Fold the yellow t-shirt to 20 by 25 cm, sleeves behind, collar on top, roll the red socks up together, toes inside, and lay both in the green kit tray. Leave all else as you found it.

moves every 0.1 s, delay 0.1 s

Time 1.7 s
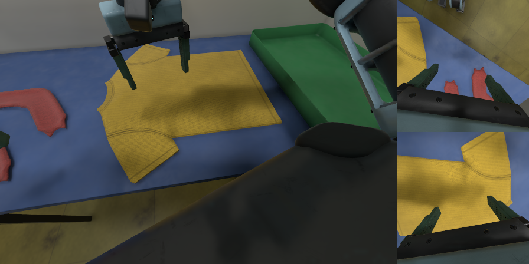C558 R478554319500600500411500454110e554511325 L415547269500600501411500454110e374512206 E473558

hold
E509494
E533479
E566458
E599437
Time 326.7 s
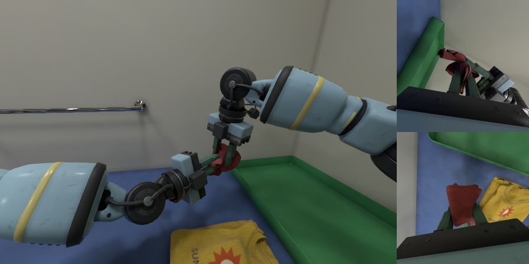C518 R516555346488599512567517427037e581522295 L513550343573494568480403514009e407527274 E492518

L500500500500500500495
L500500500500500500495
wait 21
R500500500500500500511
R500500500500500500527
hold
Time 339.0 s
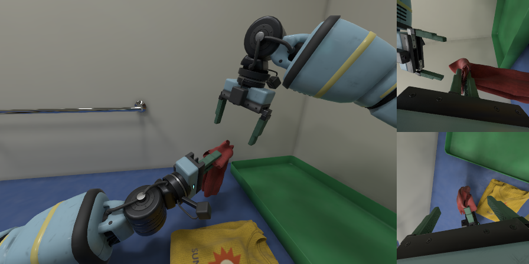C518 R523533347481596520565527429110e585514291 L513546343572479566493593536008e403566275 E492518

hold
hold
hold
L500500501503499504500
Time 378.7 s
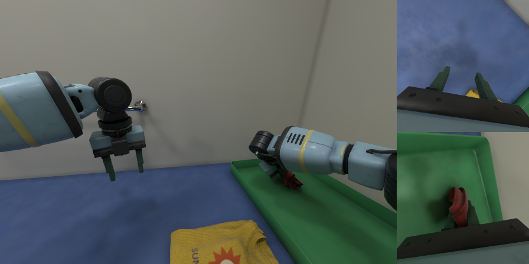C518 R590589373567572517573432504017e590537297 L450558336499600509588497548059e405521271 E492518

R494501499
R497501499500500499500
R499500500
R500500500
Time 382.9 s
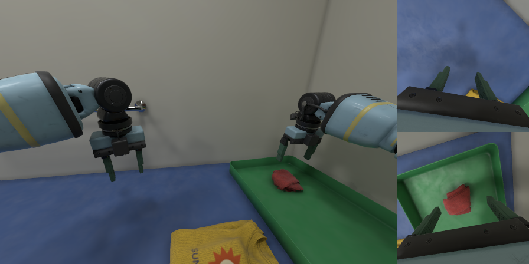C518 R590569373498599515599500515108e602532291 L450559336499600509588497548059e405521271 E492518

R494510498498501499500
R493512497497501499500
R493513497497501500500
R493514497497501500500
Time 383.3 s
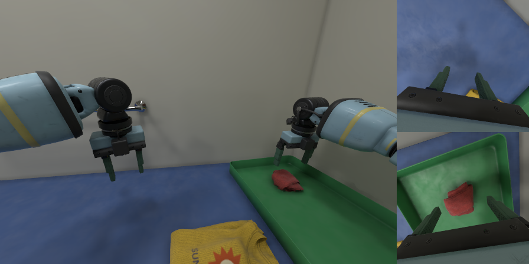C518 R587574372499599511599500514108e601534291 L450559336499600509588497548059e405521271 E492518

R494514498497501500500
R495515498497501500500
R497516498497501500500
R498515499498501500500
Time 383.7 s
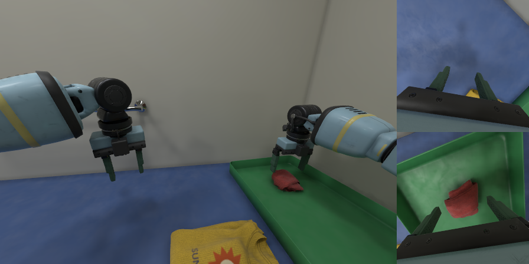C518 R585580371499600507599500512108e600536293 L450559336499600509588497548059e405521271 E492518

R498515500
R499515500
R500514500
R499513500
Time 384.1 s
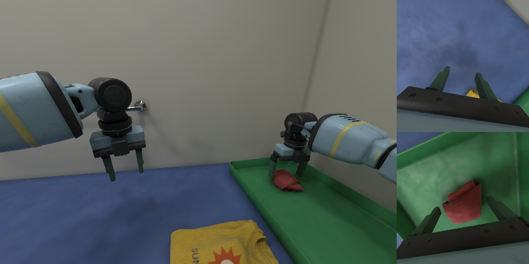C518 R585587371499600505599500512108e601539293 L450559336499600509588497548059e405521271 E492518

R499511500
R500509500
R500508500
hold
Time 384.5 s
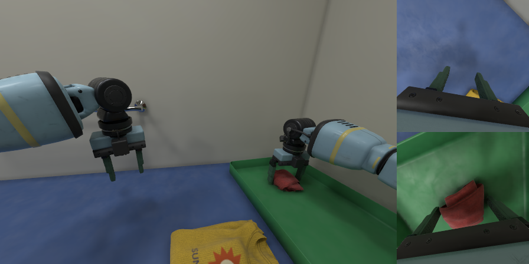C518 R584591371499600505599500512108e602542293 L450559336499600509588497548059e405521271 E492518

hold
R500500500500500500486
hold
R500500500
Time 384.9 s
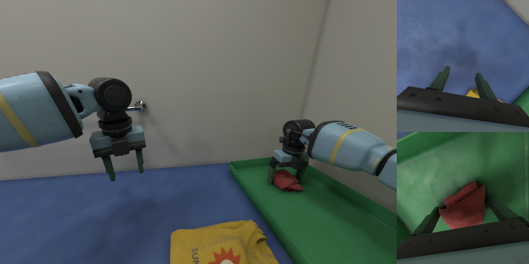C518 R584592371499600505599500512101e602542293 L450559336499600509588497548059e405521271 E492518

hold
R500500500500500500490
R500500500500500500490
R500500500500500500497
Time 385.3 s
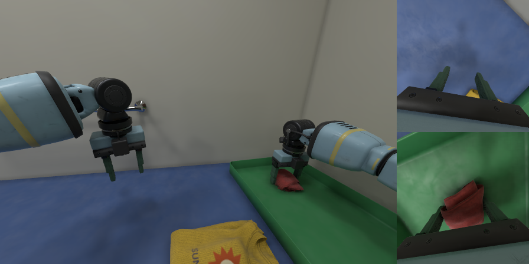C518 R584592371499600505599500512084e602542293 L450559336499600509588497548059e405521271 E492518

hold
hold
hold
R500500500500500500490
R500499500
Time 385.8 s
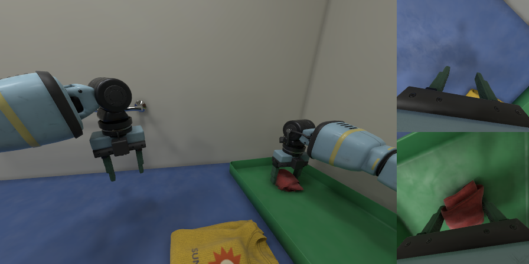C518 R584592371499600505599500512081e602542293 L450559336499600509588497548059e405521271 E492518

R500499500500500500490
R500498500
R500497500500500500492
R500495500
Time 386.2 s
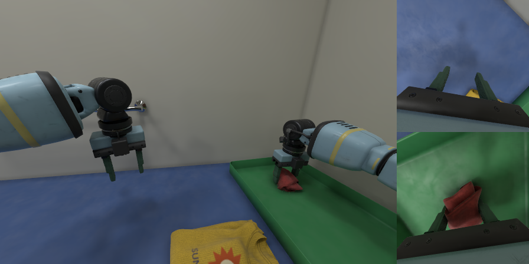C518 R584592371499600505599500512061e602542293 L450559336499600509588497548059e405521271 E492518

R500495500500500500494
R500495500
R500495500500500500495
R500495500
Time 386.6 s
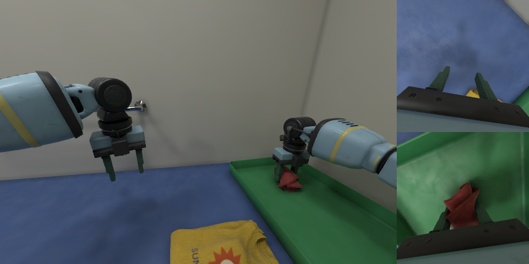C518 R584590371499600505599500512047e601541293 L450559336499600509588497548059e405521271 E492518

R500496500500500500497
R500497500
R499497500
R499495499500501500500e500494499
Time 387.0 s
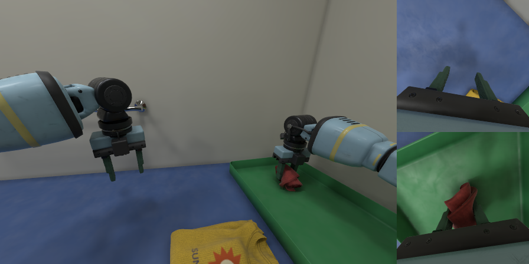C518 R584588371499600505599500512039e601540293 L450559336499600509588497548059e405521271 E492518

R498493499
R497490498500502500500
R495488497500503500500
R494484496501504500500
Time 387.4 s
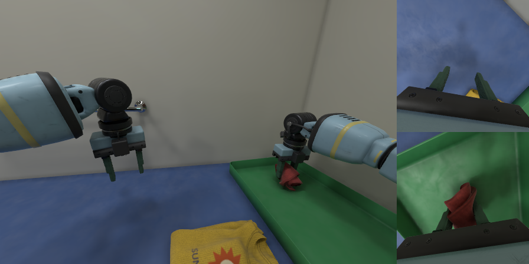C518 R583585370499600505599500510039e601538293 L450559336499600509588497548059e405522271 E492518

R494482495501504500500
R494481495500504500500
R494481496500505501500
R493481496500505501500
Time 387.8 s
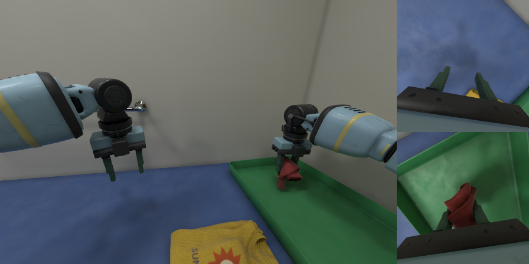C518 R581578369500600507600500504039e601535292 L450559336499600509588497548059e405522271 E492518

R494481495500504500500
R494484495500503500500
R495486497500503500500
R496489498500503500500
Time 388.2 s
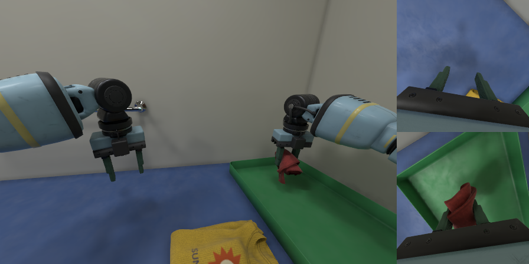C518 R578570367499600507600501498039e601532291 L450559336499600509588497548059e405522271 E492518

R497492498500502500500
R499495499
hold
R500500500
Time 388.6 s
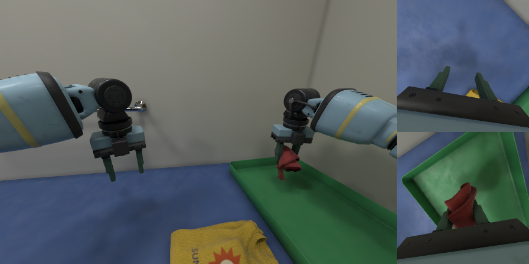C518 R577566366500600507600501495039e600530291 L450559336499600509588497548059e405522271 E492518

hold
hold
hold
hold
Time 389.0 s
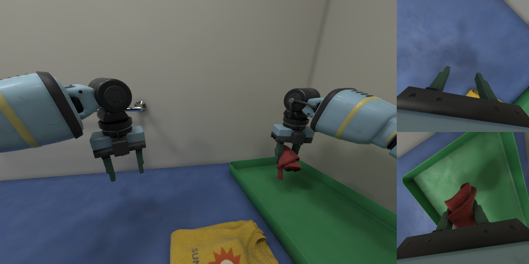C518 R577566366499600507600501495039e600530291 L450559336499600509588497548059e405522271 E492518

hold
hold
L503498499502503500500
L506497498504507500500
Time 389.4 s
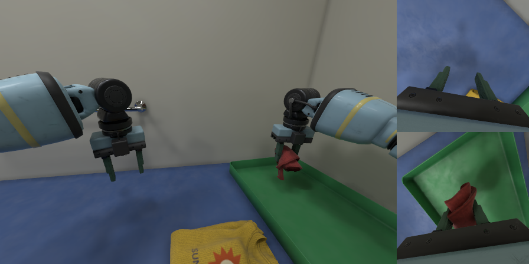C518 R577566366499600507600501495039e600530291 L450559336499600509588497548059e405522271 E492518

L508496497506509501500
L508496497506510501500
L509495497506511500500
L509496497506511500500
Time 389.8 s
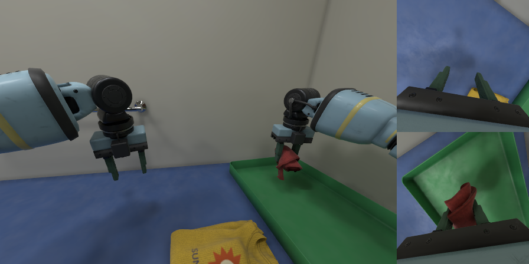C518 R577566366499600507600501495039e600530291 L453557335499599517593494536059e403521270 E492518

L509496497506511500500
L510495497507511500500
L510495497507512501500
L511496496507512501500e495496495
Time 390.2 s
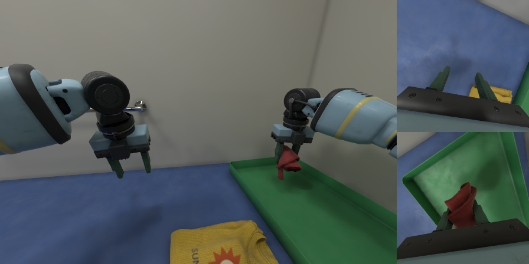C518 R577566366499600507600501495039e600530291 L457555334503596526598492520059e401521268 E492518

L511496497507512500500
L511495497507513500500
L511495497508513500500
L511495497508513501500
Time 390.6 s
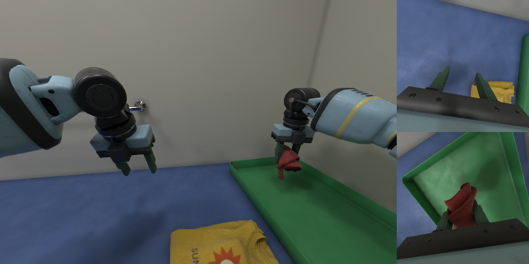C518 R577566366499600507600501495039e600530291 L462553332507593535600492500059e399520266 E492518

L511495497508513501500
L511495498508513500500
L512495498508514500500
L512495497508514501500
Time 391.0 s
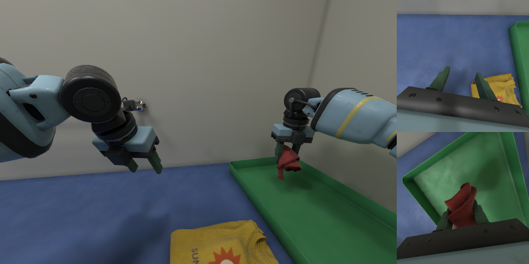C518 R577566366499600507600501495039e600530291 L466551331514588545598494480059e396521265 E492518

L512496497508514501500e495501497
L512496498508513500500e495501497
L512495498508513500500
L512495498508514500500
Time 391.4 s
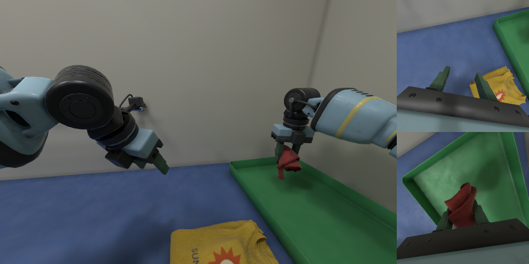C518 R577566366499600507600501495039e600530291 L472549330523583551592499460059e394522264 E492518

L512495498509514500500
L511496499510512500500
L511496499511510498500
L511495499512509497497
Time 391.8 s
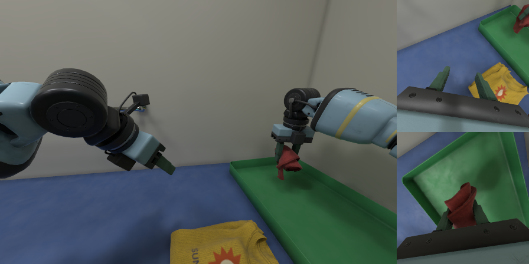C518 R577566366499600507600501495039e600530291 L477547329533576556582506443059e392524264 E492518

L511494499513508497500
L511495500513507497500
L511495500512507496500
L511495499512508496500e494506497
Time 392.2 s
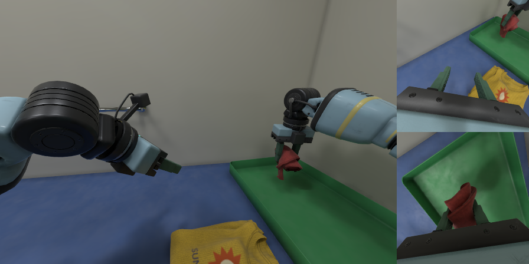C518 R577566366499600507600501495039e600530291 L482545329543563565575515436056e389528263 E492518

L511496499512508497500
L510495500512507497497
L510496500512507497500
L509496499512507497500
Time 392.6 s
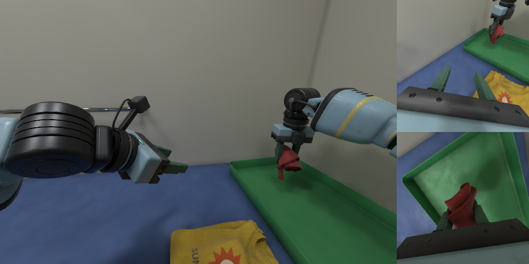C518 R577566366499600507600501495039e600530291 L486543329553548569568523431053e387531262 E492518

L509496499511506497500
L508496500510506497497
L508496500510506497500
L508496500510506497500
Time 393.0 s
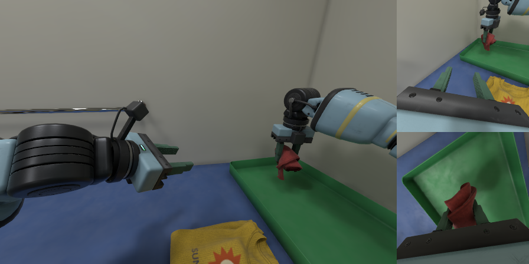C518 R577566366499600507600501495039e600530291 L490541329562534571563532429050e385536262 E492518

L508496500510506498500
L507497500509505498500
hold
hold
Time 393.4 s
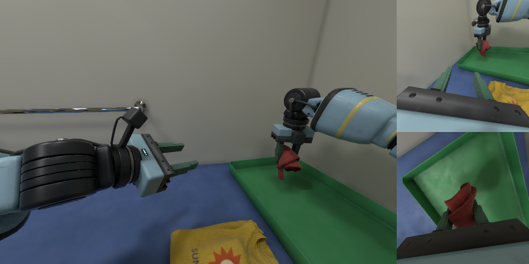C518 R577566366499600507600501495039e600530291 L493539329569522569558541430050e385541263 E492518

hold
hold
Le500495499
Le500482496
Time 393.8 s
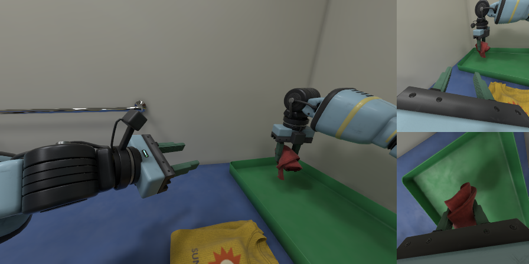C518 R577566366499600507600501495039e600530291 L494539329569521569558541430050e385541263 E492518

Le498474494
Le500471492
Le501472492
Le503472492
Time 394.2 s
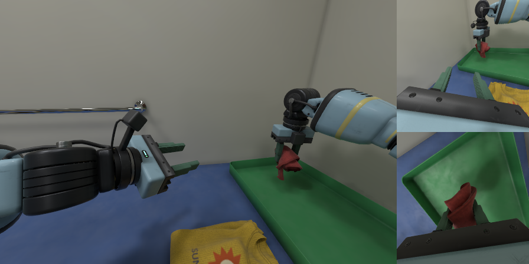C518 R577566366500600507600501495039e600530291 L494539329569521569558541430050e385532261 E492518

Le504473492
Le504475492
Le506476493
Le505481494
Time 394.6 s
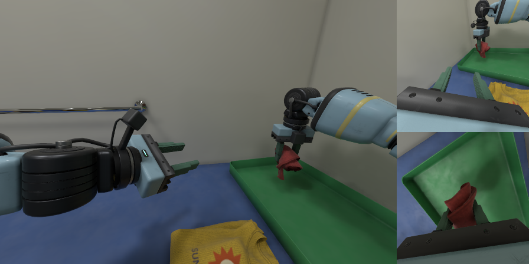C518 R577566366499600507600501495039e600530291 L494539329569521569558541430050e386521257 E492518

hold
hold
hold
hold
R496498499500501501500 L500500500502500501500
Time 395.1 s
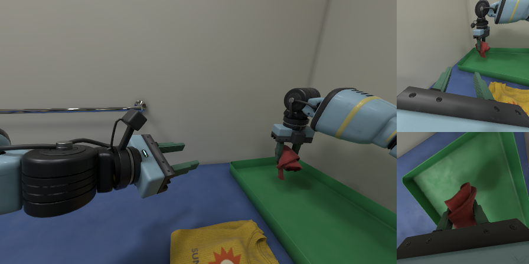C518 R577566366499600507600501495039e600530291 L494539329569521569558541430050e388516256 E492518

R493497498499503501500 L500500500504501501500
R490496498498504501500 L500501500505501502500
R488495498498504501500 L500501501505500502500e498510504
R486494497498504501500 L501500501505500502500
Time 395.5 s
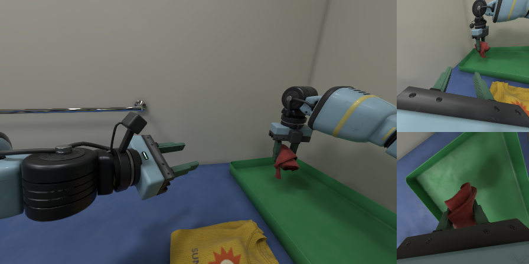C518 R574565365498600505600502490039e599529291 L494539329569519570556546432050e387518257 E492518

R485494496497505501500 L501501501506500503500
R483494496497506501500 L501501501507500503500
R482493496497506501500 L501501501508500503500
R481492495496506502500 L500501501508500503500
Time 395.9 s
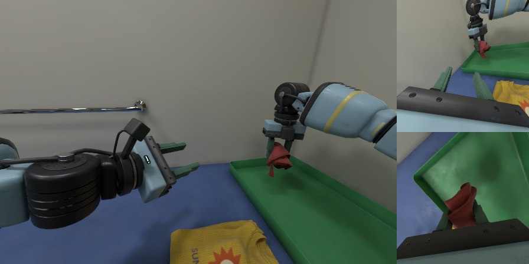C518 R567562364497600502598503482039e595528293 L494540329568515571554555436050e387522258 E492518

R480492495496507502500 L501500500508500503500
R479492495496507502500 L501501501508500504500
R478492494496507502500 L501501501509501504500
R478492494496508502500 L501502501509501504500
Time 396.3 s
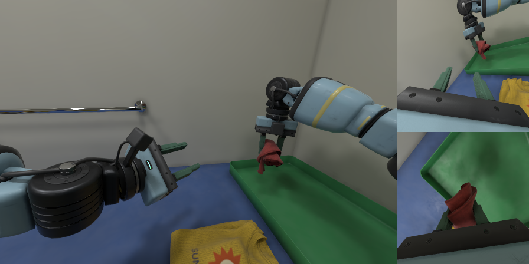C518 R558559362494600496596505472039e589526294 L494540329568510573551565444050e387525260 E492518

R478492494496508502500 L501502501509500504500
R478493494495508502500 L501501500510500504500
R477493493495509502500 L501501500510501504500
R477493493496509502500 L501501501510501504500
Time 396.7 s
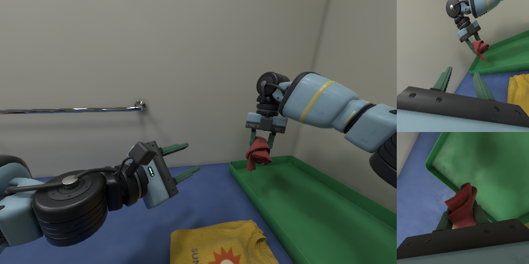C518 R549556359490599491592505460039e582525296 L495541330568504573546575453050e386528261 E492518

R478493493496508502500 L501501501510500504500
R479494493496508503500 L502501501510500504500
R479495493497508504500 L502501500510500504500
R479495493497508504500 L501501501510500504500
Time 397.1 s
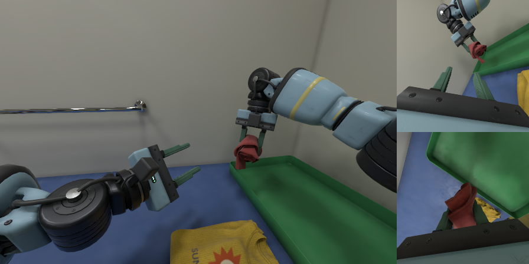C518 R539553356485598487586506449039e577524297 L495541330568497573541584465050e386532262 E492518

R480495493497508503500 L501501500510501504500
R480495494497508503500 L501501500510501504500
R481496494498508504500e499496500 L501501500510500504500
R482496494498508504500 L502501501509500504500
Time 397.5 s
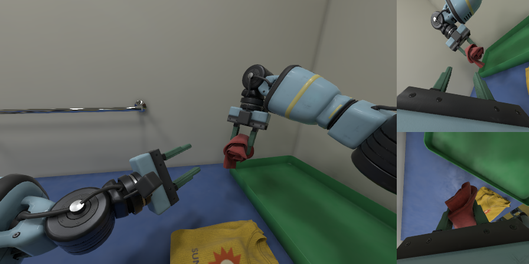C518 R530551353479597485578508438039e575523297 L496541330569490572535591478050e386536263 E492518

R484496494498507503500 L502501500509500504500
R484496494497507503500 L502502500509500504500
R484497495497507503500 L501502500508501503500
R486498495498506503500 L501501500508501503500
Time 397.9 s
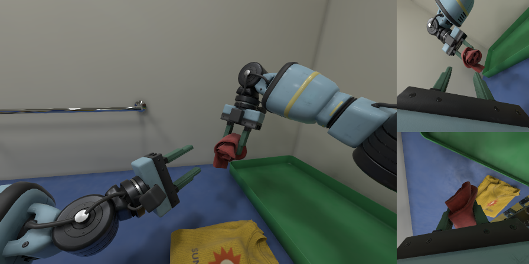C518 R523549351473595485570509430039e575522296 L497542330570485570530595491050e387539264 E492518

R487498495498506503500 L501501501507500503500
R488498495498505503500 L501501501507500503500
R490498496498505502500 L501501500506500503500
R491498497499505502500 L500501500506500502500
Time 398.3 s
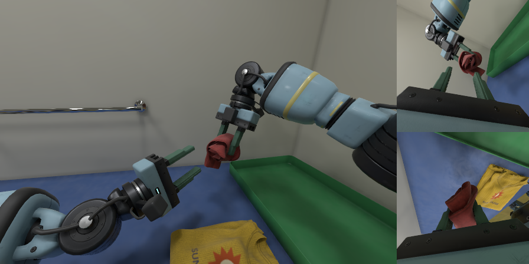C518 R517548348468593485564510424039e575523296 L497542331571481568525597501050e387542265 E492518

R492498497499504502500 L501500500506500502500
R494499497499503501500 L501501500505500502500
R495500498499502501500 L501501500504500502500
R497500499
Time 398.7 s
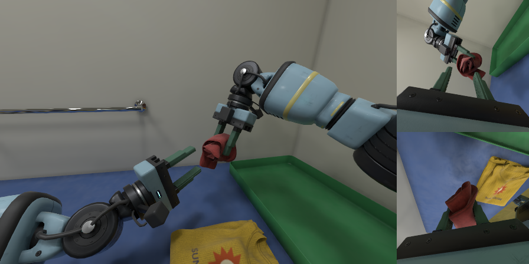C518 R514548347465593485559510420039e576523296 L497543331571478566522597508050e387544265 E492518

hold
hold
hold
hold
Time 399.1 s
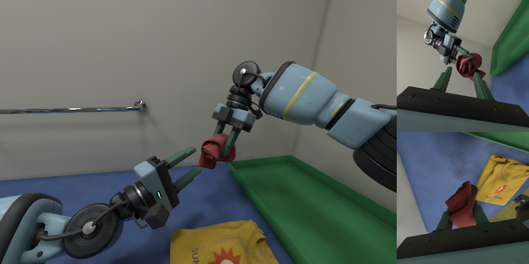C518 R514548347464592485559510420039e576523296 L497543331572478566522597509050e387545266 E492518

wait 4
L501500500
L504501501
L507502502
L508502503
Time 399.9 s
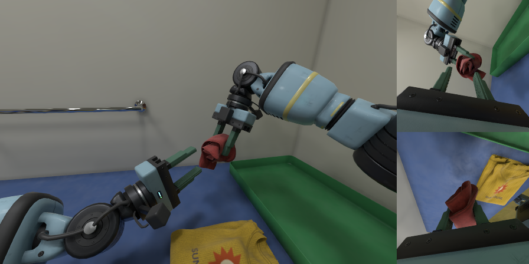C518 R514548347464592485559510420039e576523296 L498543331572477566522597510050e388545266 E492518

L510502503
L511502504500501500497
L511501505
L510500505500500500500
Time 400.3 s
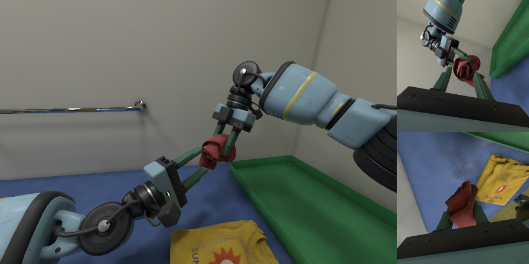C518 R514548347464592485559510420039e576523296 L502544332572478566522597509047e391545269 E492518

L508500505
L507500504500500500496
L505499504
L504498504500500500496
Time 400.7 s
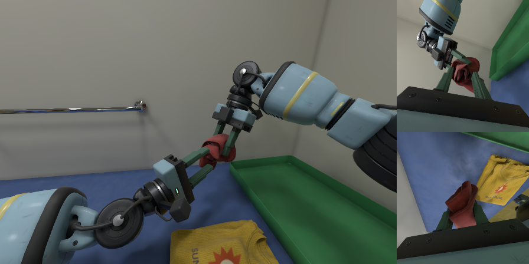C518 R514548347464592485559510420039e576523296 L506544334572477566522597509043e395545271 E492518

L503498503
L503498502500500500495
L501498502
L500497502500500500495
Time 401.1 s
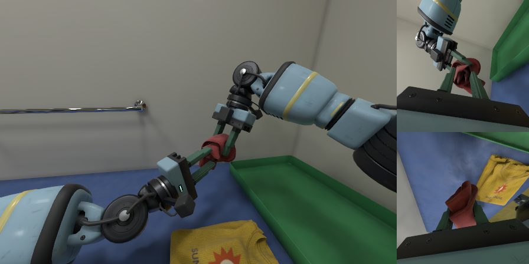C518 R514548347464592485559510420039e576523296 L507543336572477566522597509034e396545272 E492518

hold
L500498501
hold
hold
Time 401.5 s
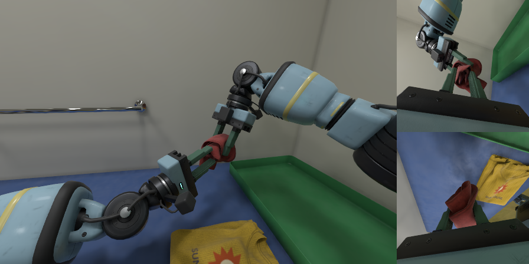C518 R514548347464592485559510420039e576523296 L507542336572477566522597509029e397544272 E492518

L501500500
hold
hold
hold
L500500501500499500500
